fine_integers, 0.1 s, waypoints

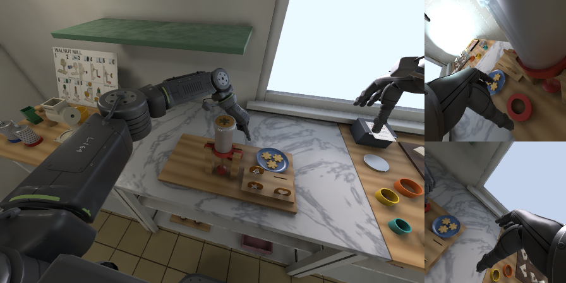R 508 -240 1139, 0 0 -100, 100 0 0, 81, tips 13 -10 103, 18 89 104, 3 90 105, -11 90 102, -24 88 86. L 592 43 937, 0 0 -100, 25 97 0, 61, tips 13 10 103, 13 -89 104, 5 -37 62, -8 -34 55, -18 -33 50. Base. Head 14 46. Camera 133 19 1360, 68 17 -72, 25 -97 0
50807,-23995,113940,-22217,-22187,15,8060,1254,-1035,10329,1775,8898,10427,331,8962,10528,-1055,8990,10218,-2367,8784,8576,59218,4261,93674,-3954,-31153,51,6083,1272,1033,10320,1283,-8929,10372,510,-3690,6219,-837,-3396,5548,-1807,-3283,4988,0,0,0,2507,7963

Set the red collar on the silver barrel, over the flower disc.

50798,-23994,113906,-22222,-22194,14,8060,1252,-1034,10329,1776,8898,10428,330,8961,10528,-1056,8989,10218,-2367,8783,8577,59148,4230,90098,-3561,-31066,39,6060,1273,1062,10371,1327,-8913,10431,511,-3681,6142,-840,-3396,5597,-1780,-3287,5054,10,1,1,2403,7952
